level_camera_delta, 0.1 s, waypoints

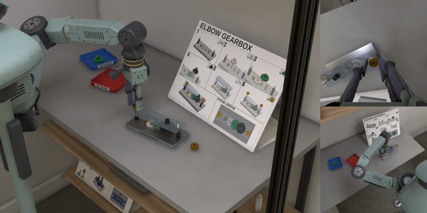R -95 898 1377, 0 100 0, -45 0 89, 31. Base. Camera 981, -1 55 83, 100 2 0

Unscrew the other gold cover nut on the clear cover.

R500501500500532500500 B499500500
